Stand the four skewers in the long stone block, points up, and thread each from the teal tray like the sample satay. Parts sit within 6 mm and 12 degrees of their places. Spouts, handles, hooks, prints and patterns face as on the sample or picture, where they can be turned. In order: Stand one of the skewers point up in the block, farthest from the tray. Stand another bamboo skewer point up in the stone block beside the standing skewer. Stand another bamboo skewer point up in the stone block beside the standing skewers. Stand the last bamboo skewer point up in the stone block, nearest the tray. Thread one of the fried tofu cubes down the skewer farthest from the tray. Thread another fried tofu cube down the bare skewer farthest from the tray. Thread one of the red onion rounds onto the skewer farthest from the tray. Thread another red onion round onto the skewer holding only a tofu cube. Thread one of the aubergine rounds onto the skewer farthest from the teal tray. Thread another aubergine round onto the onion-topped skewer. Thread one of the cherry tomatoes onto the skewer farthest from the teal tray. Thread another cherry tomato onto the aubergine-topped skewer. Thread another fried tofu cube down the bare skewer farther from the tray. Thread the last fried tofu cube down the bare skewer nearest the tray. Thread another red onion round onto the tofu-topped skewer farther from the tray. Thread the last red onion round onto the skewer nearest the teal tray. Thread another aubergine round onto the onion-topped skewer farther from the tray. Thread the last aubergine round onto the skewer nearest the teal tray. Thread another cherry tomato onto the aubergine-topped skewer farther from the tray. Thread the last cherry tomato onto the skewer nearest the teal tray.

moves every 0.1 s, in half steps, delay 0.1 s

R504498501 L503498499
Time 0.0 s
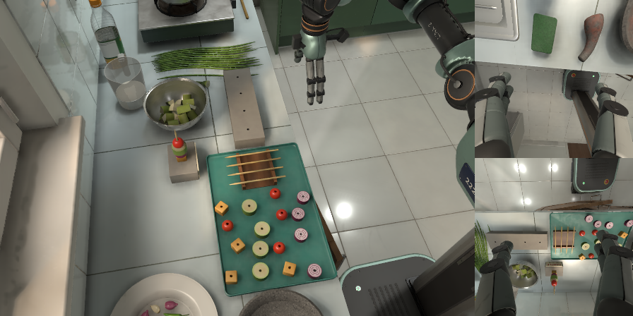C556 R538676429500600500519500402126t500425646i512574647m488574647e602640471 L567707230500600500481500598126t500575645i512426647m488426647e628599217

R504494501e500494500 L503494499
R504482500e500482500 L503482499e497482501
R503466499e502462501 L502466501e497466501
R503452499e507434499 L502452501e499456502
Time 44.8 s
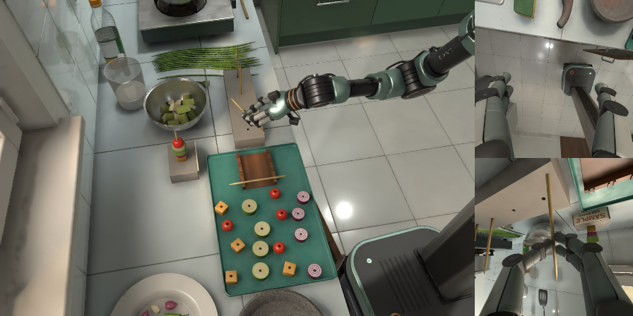C556 R502721439422558523472500404001t500490646i512508647m488508647e621701452 L589685256500600500476500597126t500575645i512426647m488426647e651577246

R501490541511516532500
R498490542513516533500
R499494540513516531500
R499494540515516532500
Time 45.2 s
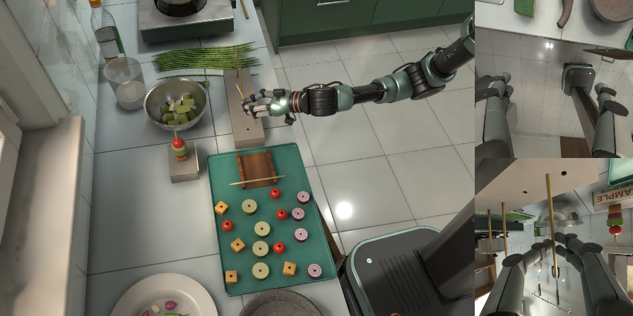C556 R501718450414533538459500409001t500490646i512508647m488508647e628703451 L589685256500600500476500597126t500575645i512426647m488426647e651577246

R498494542517516533500
R497496540516516530500
R498498538515514528500
R499506530513510522500
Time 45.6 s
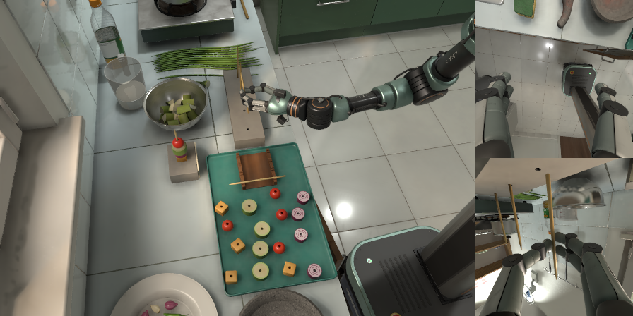C556 R500718459414508550449500414001t500490646i512508647m488508647e628704448 L589685256500600500476500597126t500575645i512426647m488426647e651577246

R501514520509508516500
R501510509
hold
hold
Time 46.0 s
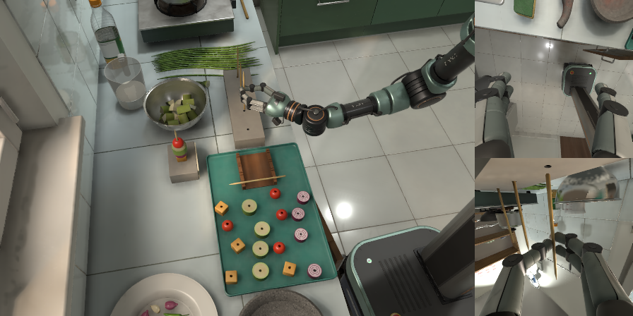C556 R500720461415500553447500415001t500490646i512508647m488508647e626705446 L589685256500600500476500597126t500575645i512426647m488426647e651577246

hold
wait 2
R504496501502500501500
hold
hold
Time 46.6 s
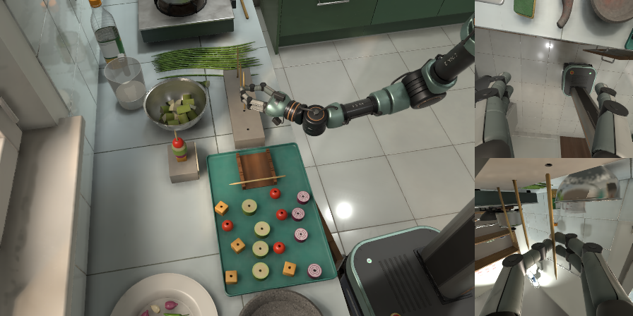C556 R500719461416500553447500416001t500490646i512508647m488508647e626705446 L589685256500600500476500597126t500575645i512426647m488426647e651577246

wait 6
R500500500
R500504500497500501500
R499508502497500503500
R501510503
